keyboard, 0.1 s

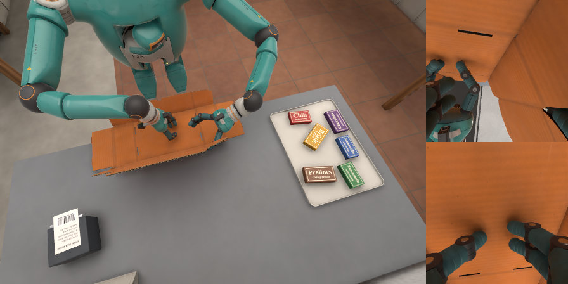R -172 731 377, 27 95 16, -26 -9 96, 24, tips 0 -21 145, 12 20 147, -12 21 147. L -62 683 322, -81 49 -33, 39 2 -92, 100, tips 0 61 145, 12 -57 147, -12 -57 146. Base. Camera 753, -1 92 40, 100 1 0

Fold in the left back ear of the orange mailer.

R> z16 L> f2 w5 k3 e1 l1 z9 thumb 0 8 -1 index 0 -6 0 middle 0 -6 0
